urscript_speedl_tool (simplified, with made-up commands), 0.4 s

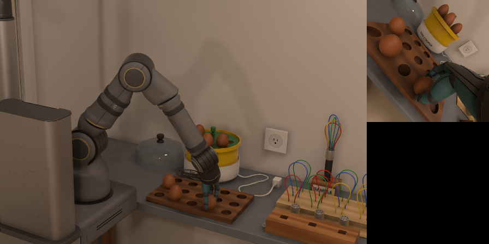R 104 822 1594, 0 100 0, 36 0 93, 39, tips 13 13 105, 18 64 105, 3 64 106. Base. Camera 1701, 1 33 94, 100 -3 0

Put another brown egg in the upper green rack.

speedl(in_tool([0.000, 0.000, 0.000, 0.00, 0.00, 0.00]), a=5)
rq_move(184)
set_thumb([0.000, 0.010, -0.002])
set_index([-0.002, -0.005, -0.002])
set_middle([0.000, -0.004, 0.000])
set_base([0.000, 0.000, 0.000])
